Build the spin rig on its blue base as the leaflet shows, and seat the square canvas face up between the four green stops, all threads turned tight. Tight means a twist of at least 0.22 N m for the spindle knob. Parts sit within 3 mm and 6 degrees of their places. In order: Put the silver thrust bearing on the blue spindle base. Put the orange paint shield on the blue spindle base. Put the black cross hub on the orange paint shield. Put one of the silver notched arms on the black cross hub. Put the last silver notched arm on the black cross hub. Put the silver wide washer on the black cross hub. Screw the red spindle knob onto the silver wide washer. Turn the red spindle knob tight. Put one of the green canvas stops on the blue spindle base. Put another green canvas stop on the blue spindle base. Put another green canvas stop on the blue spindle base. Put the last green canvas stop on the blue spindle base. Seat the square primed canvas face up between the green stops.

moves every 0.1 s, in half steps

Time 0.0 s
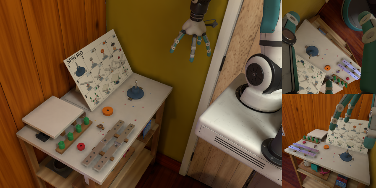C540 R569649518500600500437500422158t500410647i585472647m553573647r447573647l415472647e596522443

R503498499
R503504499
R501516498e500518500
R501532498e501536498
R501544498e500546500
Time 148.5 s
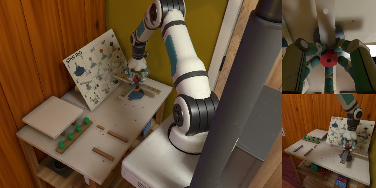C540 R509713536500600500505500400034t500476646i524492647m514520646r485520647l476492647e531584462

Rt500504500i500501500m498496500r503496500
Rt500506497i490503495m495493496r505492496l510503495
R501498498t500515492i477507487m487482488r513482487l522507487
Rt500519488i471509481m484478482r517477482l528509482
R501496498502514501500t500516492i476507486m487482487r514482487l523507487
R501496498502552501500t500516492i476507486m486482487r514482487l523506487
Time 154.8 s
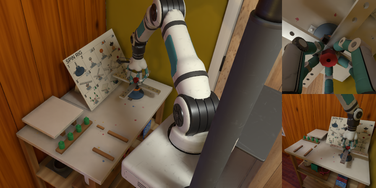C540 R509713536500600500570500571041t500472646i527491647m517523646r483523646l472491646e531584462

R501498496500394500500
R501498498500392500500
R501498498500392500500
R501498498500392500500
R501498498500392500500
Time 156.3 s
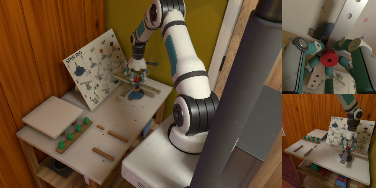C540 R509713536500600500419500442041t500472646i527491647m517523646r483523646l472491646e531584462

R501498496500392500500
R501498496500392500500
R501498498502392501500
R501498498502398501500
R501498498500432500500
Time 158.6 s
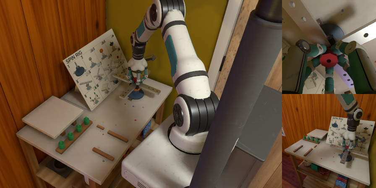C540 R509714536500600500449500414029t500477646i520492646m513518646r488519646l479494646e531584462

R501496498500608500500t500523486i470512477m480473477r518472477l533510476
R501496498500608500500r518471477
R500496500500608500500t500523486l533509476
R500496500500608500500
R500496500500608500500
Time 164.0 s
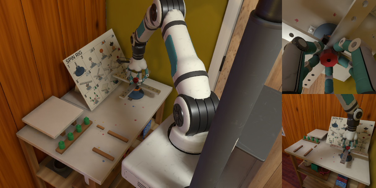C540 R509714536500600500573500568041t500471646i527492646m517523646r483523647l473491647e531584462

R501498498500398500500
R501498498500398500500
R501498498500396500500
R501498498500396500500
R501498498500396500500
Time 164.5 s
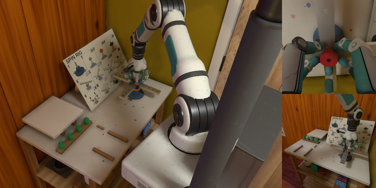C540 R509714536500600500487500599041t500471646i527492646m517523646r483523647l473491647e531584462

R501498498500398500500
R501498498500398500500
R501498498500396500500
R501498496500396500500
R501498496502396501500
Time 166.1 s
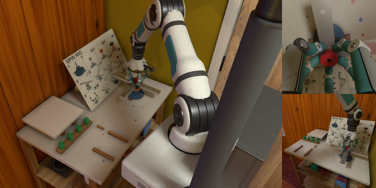C540 R509714536500600500400500502034t500475646i524492646m515521647r485520647l476492647e531584462

Rt500504500i496501500m499498500r503496500l505502500
Rt500499500i495501500m500500499r503496500l500500499
Rt500505498i494502497m495493496r504494496l507502496
Rt500514492i481506489m487482488r512484488l520506488
Rt500522487i471509480m481474480r518475479l530510480
Rt500524486i469510478m480473478r520473477l533511478
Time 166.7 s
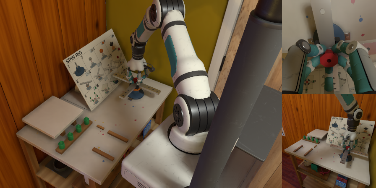C540 R509714536500600500400500502028t500478646i521493646m514518646r487517646l479492646e531584462

R501496498500506500500i469510478
R501496498500540500500t500523486m479474478l531512478
R501496498502578501500i469509478r519473477
R501496498502596501500
R501496498500600500500
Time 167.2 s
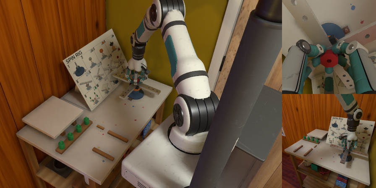C540 R509714536500600500408500539028t500478645i521494646m514518646r488517646l479493646e531584462

R501496498500600500500
R501496498500600500500
R501496498500598500500
R501496498500598500500
R501496498500600500500
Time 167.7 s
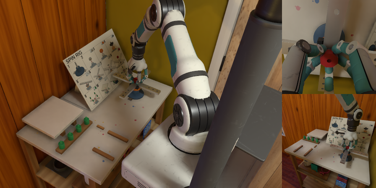C540 R509714536500600500483500599028t500478645i521494646m514518646r488517646l479493646e531584462

R501496498502596501500
R501496498502578501500
R501496498500558500500
R501496498500548500500
R501496498500546500500m478475478l530512478
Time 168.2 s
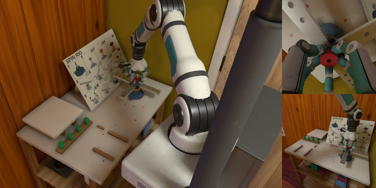C540 R509714536500600500548500588028t500478645i521494646m514518646r488517646l479493646e531584462

R501496498500546500500
R501496498500546500500
R501496498500544500500
R501496498500544500500
R501496498502546501500
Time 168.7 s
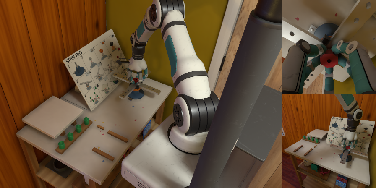C540 R509714536500600500579500561028t500478645i521493646m514518646r488518646l479493646e531584462

R501496498502546501500
R500496500500546500500
R500496500500546500500i469509477m476476478r518472477
R500496500500546500500
R500496500500546500500i469511477r516471477l531509479
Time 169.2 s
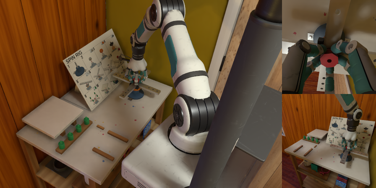C540 R509714536500600500596500528028t500478645i521492646m515518646r489518646l479495645e531584462

R500496500500548500500
R500496500502546501500m475476478r515470477l531507479
R502496501502536501500
R502496501500524500500i469513477m474477478r514469477l531505480
R502496501500518500500
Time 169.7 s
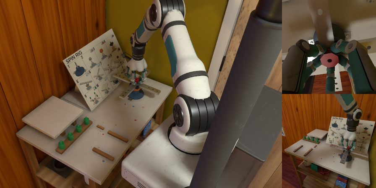C540 R509714536500600500600500493028t500478646i521491646m515518646r491519646l480496645e531584462

R502496501500518500500i470515477m474477477r512469477l530504480
R501498498500500500500
Rt501523486i470516477m473477477r511468477l531503480
hold
hold
hold
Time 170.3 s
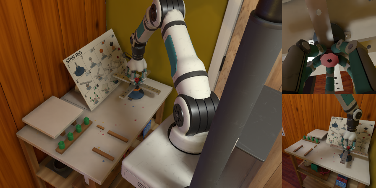C540 R509714536500600500600500490028t500478646i521492646m515518646r490518646l480495645e531584462

Rt501522487i470514478m476476478r513469478l529505481
Rt500511495i485508492m487488492r507485492l515502493
Rt500499500i499500500m499500500r500499500l501500500
Ri501500500m500501500r499500500l500499500
Rr499500499l500499499
Rt500500499i500501499m499501499r499500499l500499499
Rt500499499i501500499l499499499
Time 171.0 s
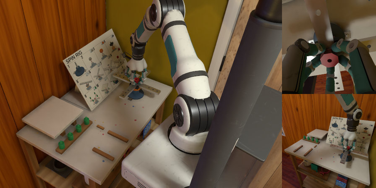C540 R509714536500600500599500489033t500476646i523491646m517520646r489521646l478494646e531584462

Rt500495500i504499500m501504500r496503500l495498500
Rt500494500i506500500m501505500r493504500l493497500
Rt500495501l495497501
Rt500498501i502501501r496502501
Rt500500501
hold
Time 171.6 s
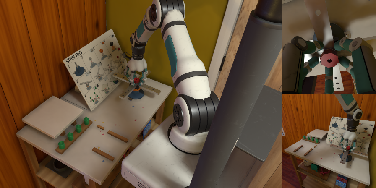C540 R509714536500600500599500489045t500470646i528491646m518525646r483525646l472491646e531584462

Rm500499500
hold
Rt500501500i499500500m501500500r500499500
R501486496t500504500i496502500m498498500r502496500l503501500
R501466496t500508500i492503499m496495500r504494500l507502500
R492454487500498500500t500510500i499500499m494492500r506492500l510503500
R479458474t500505500m494492500r503496500l505501500
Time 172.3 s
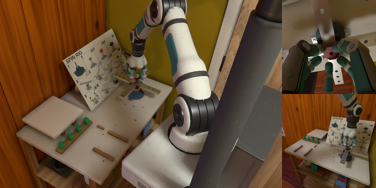C540 R508708534500600500599500490029t500479647i524492646m514519647r487518647l478493647e531580459

R463468455500498500500t500505500i503499500m497496500r503495500l505501500
R446474441t500501499i499501500m500499499r501498499l502500499
R431482425t500511495i485505494m493490493r509488492l514505493
R420488413t500501500i499500500m499499500r501498500l501501500
R416496407i499500501l500500501
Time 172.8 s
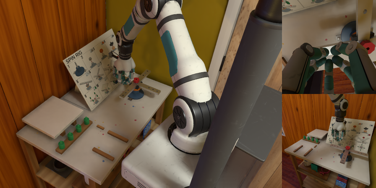C540 R491703516500600500600500490014t500485645i519494644m509512644r491511644l486495644e524571450

R415500405i501500503l496499503
R415506405r499502501
R416508407499498502500i496501500m500500501
R416510407i497501500
R416510407
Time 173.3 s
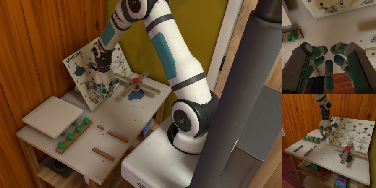C540 R468705491500600501600500491020t500482647i518494647m511515647r490514646l483495646e512566439

R419510410
R427510417
R440510430
R453512447
R471518467
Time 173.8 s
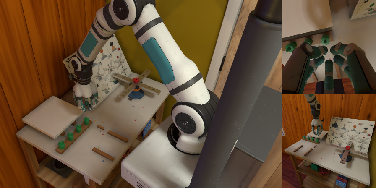C540 R452708473500600501600500491020t500482647i517494647m510514647r490514646l483495646e502567430

R486524485
R498520495
hold
R504500499
hold
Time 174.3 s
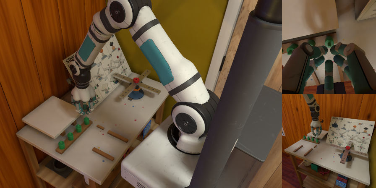C540 R450712471500600500600500491020t500482647i517494647m510514647r490514646l483495646e500570430

hold
hold
hold
R503498503
hold
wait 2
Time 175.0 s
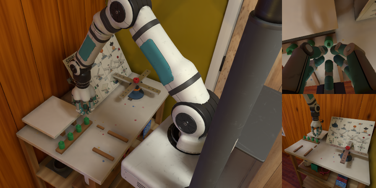C540 R451712471500600500600500491020t500482647i517494647m510514647r490514646l483495646e500570430

R503518499
R503536497500498500500
R503544497
R501540498
R503536499
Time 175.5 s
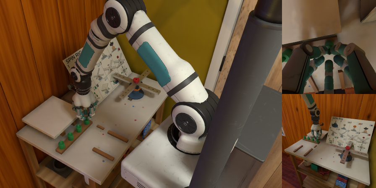C540 R451722471500600500600500492020t500482647i517494647m510514647r490514646l483495646e497575433

R503528499
R502514501
hold
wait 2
Rt500504500i497501500m498497500r502497500l503501500
Rt500505500i495502500m497496500r503496500l504501500
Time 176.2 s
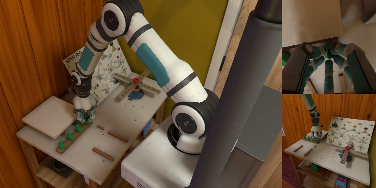C540 R451725471500600500600500492019t500483647i517495647m510514647r490514647l483495646e495578434

Rt500505500m497495500l505501500
Rt500505500i495502500m496495500r503496500l505501500
Rt500505500m496495500r503496500l503501500
R503500499t500505497i493502496m495494495r504495496l507502496
Rt500514490i480506486m488483485r512484486l519507486
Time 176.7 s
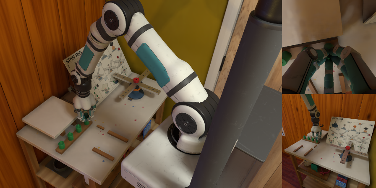C540 R451724471500600500600500492010t500488648i513496648m507510649r492511648l487495648e495577434

Rt500522484i469510475m481474474r519475475l530510476
Rt500523483i467510472m479471471r519474474l531510474
Ri471509476m479471471
Rm482475475
hold
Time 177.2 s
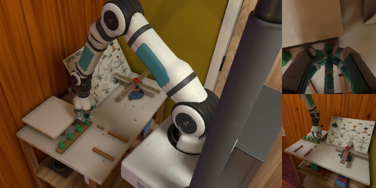C540 R450725471500600500600500492003t500490645i509497645m505508645r494508645l491497645e495578434

hold
R504474501
R505452504
R510444514500502500500
R515452529
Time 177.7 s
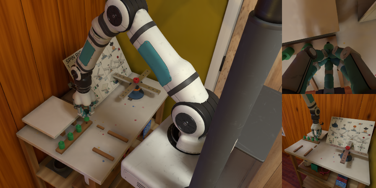C540 R451717472500600500600500491003t500490645i509497645m505508645r494508645l491497645e498573432

R524460553500504500500
R534466573500504500500
R545470596500506500500
R554472608500506500500
R555472615500508500500
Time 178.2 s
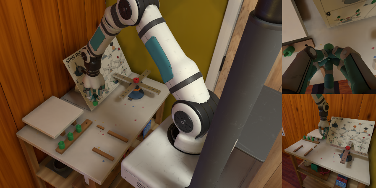C540 R461709493500600500599500487003t500490645i509497645m505508645r494508645l491497645e507572440

R555472615500508500500
R555474615500508500500r517474474
R555472615500506500500
R555472615501506498500
R554472612503508499500
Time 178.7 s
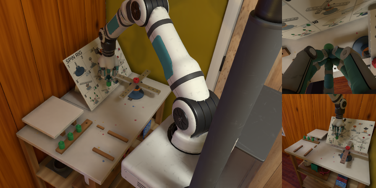C540 R473702521500600499598500481003t500490645i509497645m505508645r494508645l491497645e515579452

R550476604502508501500
R545478594502506501500
R537486576500504500500
R529494557501504498500
R518510534
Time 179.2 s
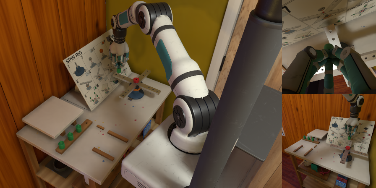C540 R485698547500600499597500475003t500490645i509497645m505508645r494508645l491497645e521591462

R506518513t499521484i472507476m481476475l529509475
R501514503502500501500
hold
hold
hold
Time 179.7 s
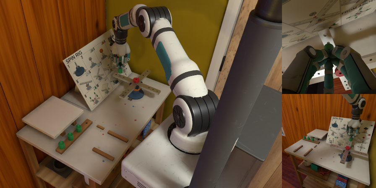C540 R486701549500600500597500475003t500490645i509497645m505508645r494507645l491497645e521594464

hold
hold
R499498496
R498496493t499521485i472507478m482476476r517474474
R499496496
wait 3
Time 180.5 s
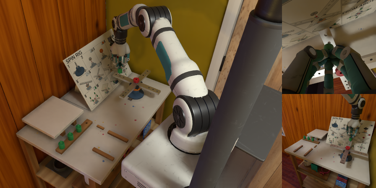C540 R486700549500600500597500475003t500490645i509497645m505508645r494507645l491497645e521594463

R501502498503500499500
R501504498505500498500
R499506496
R501508498
R501510498t499521485m482477477l530509474
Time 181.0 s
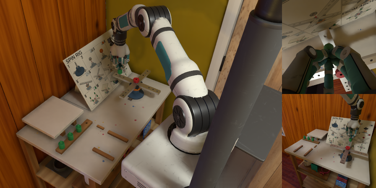C540 R486702549501600502597499475003t500490645i509497645m505508645r494507645l491497645e520594463

R501510498t499521485
R501508496t499521485
R501508496t499521485
R501508498t499521485
R501510498t499521484r517474473
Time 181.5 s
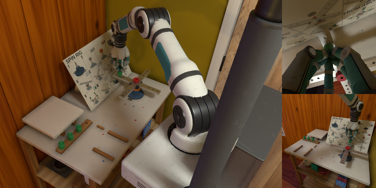C540 R486705549501600502597499475003t500490645i509497645m505508645r494507645l491497645e520596464

R501510498t499521484i473507478
R501508498t499521484
R501504498t499522484l530510473
Rt499522484
Rt499522485r517474474
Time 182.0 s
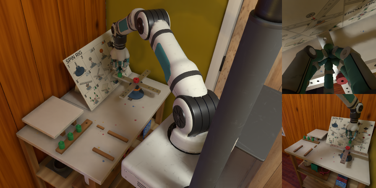C540 R486707549501600502597499475003t500490645i509497645m505508645r494507644l491497645e520597464

Rt499522485
Rt499519487i476505482m484480481r515477478l527508478
Rt500508495i489502493m493491493r507489492l512504492
Rt500500499i500501500m500500501r500500501l500501500
Rt500499500i501500500m500501500r500501500l499500500
Rm500501499r500500499
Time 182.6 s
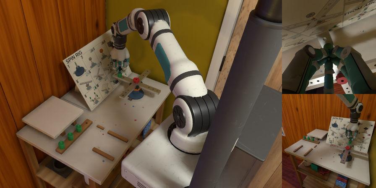C540 R486707549501600502597499475007t500488646i511496646m506509646r493509646l489496646e520597464

Rt500500499i500500499m500501499r500500499l500500499
Rt500499499i501499499m501501499r499501499l499500499
Rt500497499i503499499m502502499r498502499l497499499
Rr498502499
Rt500498501i503499501m502503501r498502501l497499501
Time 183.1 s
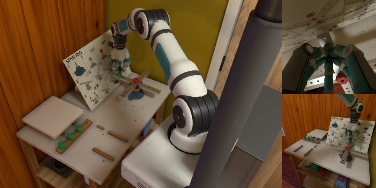C540 R486707549501600502597499475012t500485645i513496645m508511645r491511644l486495644e520597464

Rt500498502i503499502m502503502r499503502
Rr499503502l498500502
Rt500498501l498500501
Rt500499500i501500500m501501500
Ri501500500
hold
R501482498
R499462496
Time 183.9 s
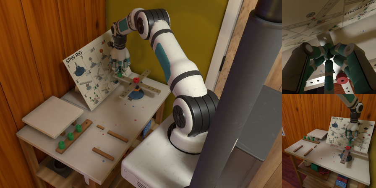C540 R486706549501600502597499475019t500482647i517495646m510514646r490514646l483495646e520596464

R493456483
R487462466
R475472445
R467480425
R457490405
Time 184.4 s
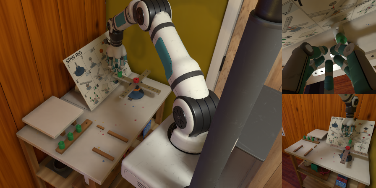C540 R481698538501600502597500475019t500482647i517495646m510514646r490514646l483495646e518584457

R451496392497498501500
R447504386
R447508384
R447512384
R449512385
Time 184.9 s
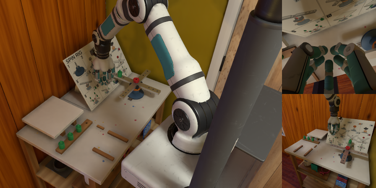C540 R467700509501600502597500476019t500482647i517495646m510514646r490514646l483495646e512571444

R448516387497498501500
R448516387
R448518387
R448518387
R451516392497498501500
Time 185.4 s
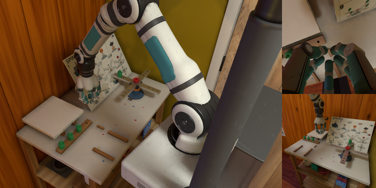C540 R454704481501600501597500476019t500482647i517495646m510514646r490514646l483495646e504567431

R455514399
R464516420
R474518440
R485522463
R493524483
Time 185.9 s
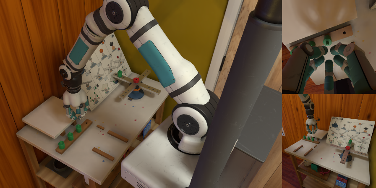C540 R444710459500600500597500477019t500482647i517495646m510514646r490514646l483495646e497567423

R499518496
hold
hold
hold
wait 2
R506500502
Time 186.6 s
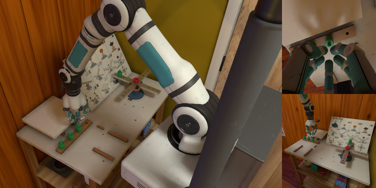C540 R443712458500600500597500477019t500482647i517495646m510514646r490514646l483495646e496569424

hold
R504498501
hold
hold
R502516501
R503534499
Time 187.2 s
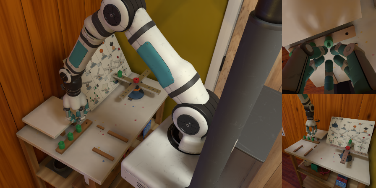C540 R444713458500600500597500477019t500482647i517495646m510514646r490514646l483495646e495570424

R503544499
R502542501499498502500
R503536499
R502528501
R503514499
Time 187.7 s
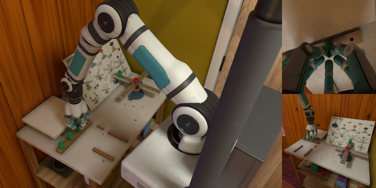C540 R443724458500600500598500478019t500482647i517495646m510514646r490514646l483495646e491576427

hold
hold
R504498501
Rt500502500i499500500m499499500r500499500l501500500
Rt500505500i496501500m497496500r502497500l504501500
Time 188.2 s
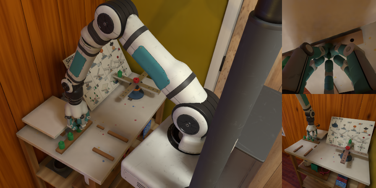C540 R444725458500600500598500478018t500483647i516495646m510514646r490514646l483495646e491577427

Rt500505500
Rt500505500i495502500m497496500r503497500l504501500
Rt500505500i495502500m497496500r503497500l504501500
Rt500501500i499500500m500499500r503497500l500500501
Rt500505497i493502496m496494496r504495497l506502497
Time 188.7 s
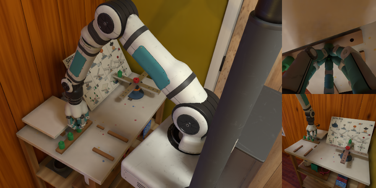C540 R444724458500600500598500478010t500488648i513496647m508511647r492510647l487496647e491577427

Rt500506496i491503494m495492494r504494495l508502495
Rr504494495
Rt500507497i492503496m495493496r504494496l507502496
Rt500508496i491503496m494492496r505493496l508503496
Rt500509496i490503495m494491495r505492495l509503495
